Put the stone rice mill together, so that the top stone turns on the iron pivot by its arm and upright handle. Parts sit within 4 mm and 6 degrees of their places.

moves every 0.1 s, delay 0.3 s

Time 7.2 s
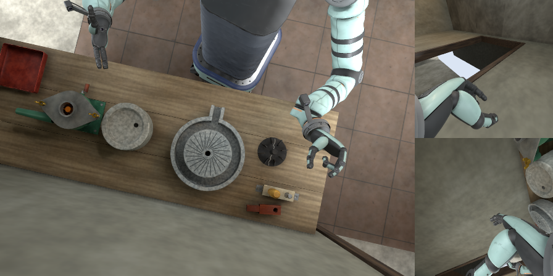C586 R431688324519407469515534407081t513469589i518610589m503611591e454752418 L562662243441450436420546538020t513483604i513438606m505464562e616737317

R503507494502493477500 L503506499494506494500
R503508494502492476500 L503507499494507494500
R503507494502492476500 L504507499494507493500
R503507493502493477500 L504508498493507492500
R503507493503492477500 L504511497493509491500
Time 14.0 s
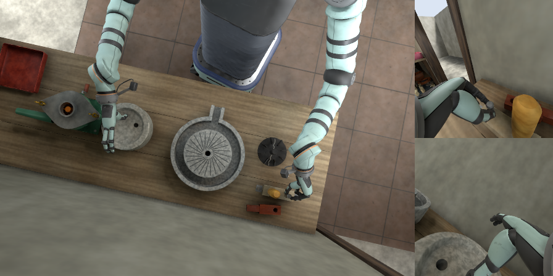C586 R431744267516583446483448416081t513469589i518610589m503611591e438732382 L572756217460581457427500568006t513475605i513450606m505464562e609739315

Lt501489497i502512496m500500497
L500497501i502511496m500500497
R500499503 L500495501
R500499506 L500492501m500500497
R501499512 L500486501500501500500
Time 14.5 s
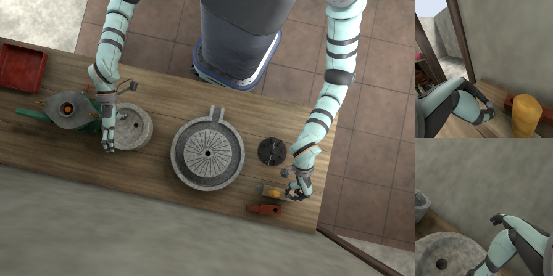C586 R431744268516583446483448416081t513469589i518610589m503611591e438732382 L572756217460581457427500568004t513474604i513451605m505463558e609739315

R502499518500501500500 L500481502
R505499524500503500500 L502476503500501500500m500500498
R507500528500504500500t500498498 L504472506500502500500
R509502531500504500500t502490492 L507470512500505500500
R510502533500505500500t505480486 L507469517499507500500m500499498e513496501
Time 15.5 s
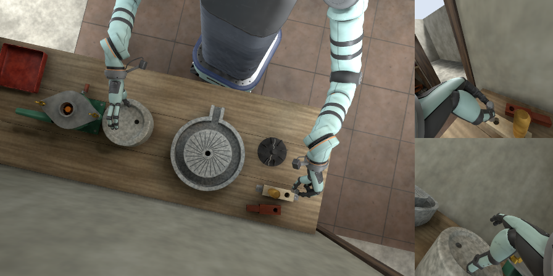C586 R436743288510582443475447419081t510504606i518610589m503611591e443745402 L570736225454581463437500578005t513474604i514451605m506462553e612737315

R507506523502503500500t504451456 L466495516500507501500e487502496
R504507515t506458458i500500501 L466496515500507500500
Rt508463460 L465497514500507500500
R499509506t509466461 L464496515500507500500
Rt511471464 L465496516500507500500
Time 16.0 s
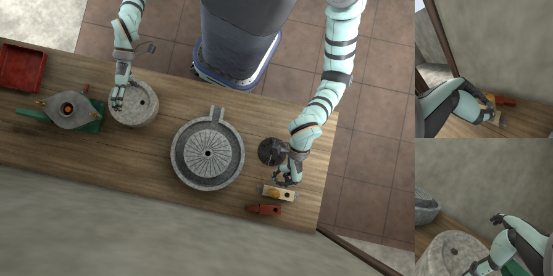C586 R440742299506582443469447421081t510484599i518610589m503611591e449749410 L552735233450581469448500585005t513474604i514451605m506462553e605739314

Rt512476468 L466496515500507500500t502488497
L466496515500507500500e485499496
Rt511478470 L465496516499507500500e485498496
R500503506 L465496516500507500500e483498497
R500497504499499499500t509480472 L466496515500507501500
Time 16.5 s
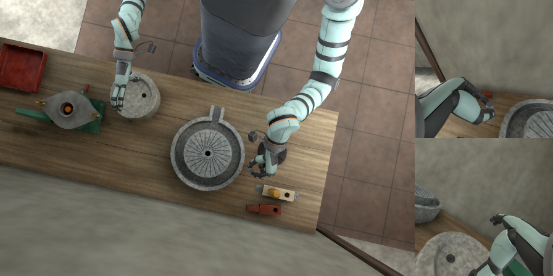C586 R439743299507583445469449420081t511470590i518610590m503611591e448749410 L533735241447581476459500591005t513474605i514451605m506462553e595740313

R499489502500498496500 L467496515500507501500
R495483502501497492500 L467496514500507500500
R492484501503496488500t505492494 L468498513500507500500
R492492502504495487500t504498500e483488495 L473498511500506500500
R493499503504495488500t503499501 L479499509500504500500
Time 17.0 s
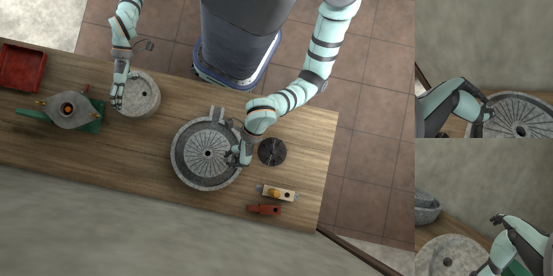C586 R438740301513583446468452418081t509469587i518610590m503611591e445747409 L514734249444581483472500596005t513474605i514451605m506462553e585740312

R495501503503496491500t499500501 L486498507500503501500
R497501503501498494500 L492498505500502501500e498497497
R499500502
R500499501500500499500
hold
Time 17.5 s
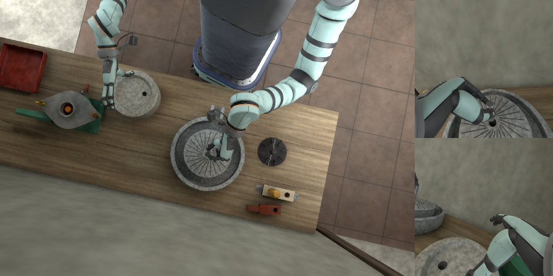C586 R435739302533582453466464413081t513468589i518610590m503611591e438743409 L503734253442581488479500598005t513474605i514451605m506462553e579739311

hold
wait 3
R502499501
hold
hold
hold
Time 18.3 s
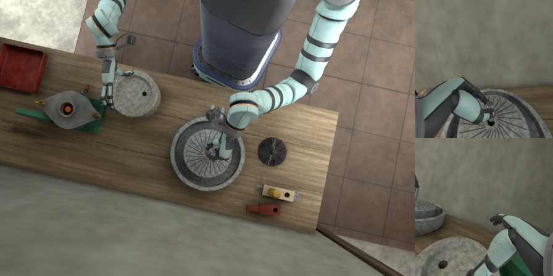C586 R435739302534581453465464413081t512468589i518610590m503611591e438743409 L503734253442581488479500598005t513474605i514451605m506462553e580739311

L502501500t503489496
L502504500
L502507500
L502510500
L502512500
L501512500
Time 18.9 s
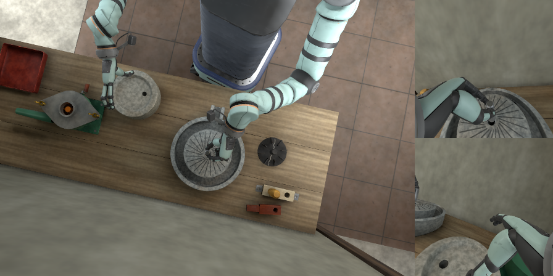C586 R435739302534581453465464413081t512468589i518610590m503611591e438743409 L504736253442581488479500598005t514474604i514451605m506462553e581739311

L501511501
L501510501
L501507501
L501504501
hold
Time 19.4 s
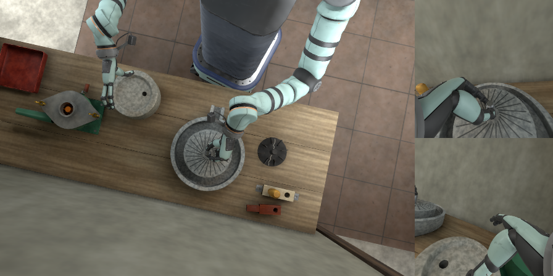C586 R435739302534581453465464413081t512468589i518610590m503611591e438743409 L504742252442581488479500598005t514474604i514451605m506462553e583741313

hold
L500499501
hold
Lt500489497i501510497
Lt500496500i500499500m500500504
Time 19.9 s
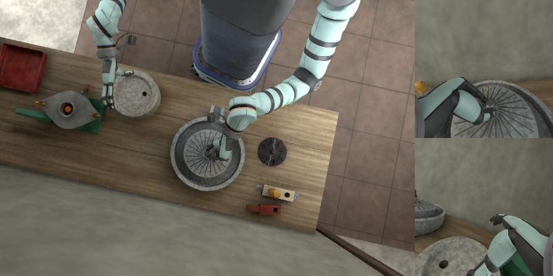C586 R435739302534581453465464413081t512468589i518610590m503611591e438743409 L504745252442581488479500598005t514474604i514451605m506462553e584741314

Lt499514503i499475500m499496523
Lt499540497i500453493m497470542
Lt499549489i503450487m497439536
R501498500 Lt499540486i505464485m499437517
Lt500524486m501458499
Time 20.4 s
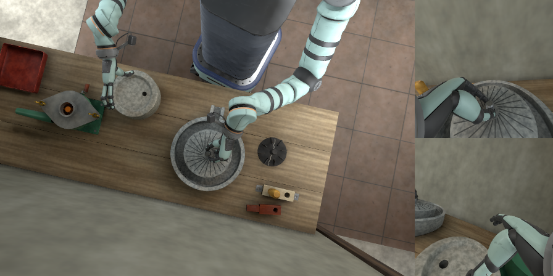C586 R435739302534581453465464413081t512468589i518610590m503611591e438743409 L504745252442581488479500598032t513488607i513428606m505459576e584741314

Li502491494m501483496
Li501496497m500489495
Lt500503497
hold
Lm500498499
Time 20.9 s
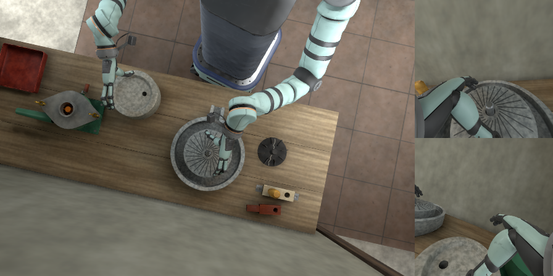C586 R435739302534581453465464413081t512468589i518610590m503611591e438743409 L504745252442581488479500598081t513529591i517390590m503394593e583741314

R498500502501499497500 L502494500
R495502504502497494500 L502489501500501500500
R492505506504496489500 L496483505500502501500
R489507507505495485500 L490479511500504503500e493496496
R487508508505494484500 L481485522500506505500e493500500
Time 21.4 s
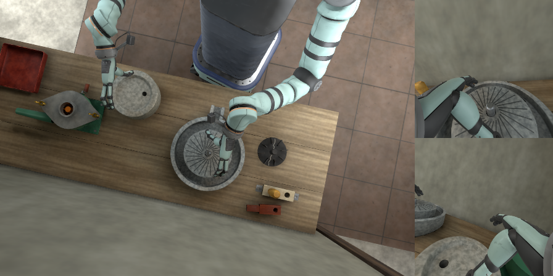C586 R435740302537581454465466412081t512468589i518610590m503611591e438742409 L504743252442581488479500598081t513531589i518390590m503389591e583741314

R487509508505494483500 L473494531500508507500e492505507
R487508507505494483500 L468498535500509508500e491506510
R488507507506494484500 L467499537500510509500e491506510
R489508507506495485500 L468500537500510508500e491506510
R491507506504496487500 L468499536500510508500e489505509
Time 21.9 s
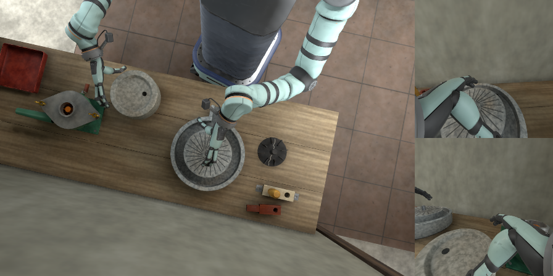C586 R428745306566568468468486406081t512468589i518610590m503611591e431737409 L492737265434575496491498600081t513531589i518390590m503389591e579742315

R494504505503497490500 L468501536500510508500e490503508
R496502503502497494500 L468504536501510509500e496498499
R499500502501498497500 L469510534501510509500e498497497
L472516531500510508500e497501503
L477518526500509507500e497502504
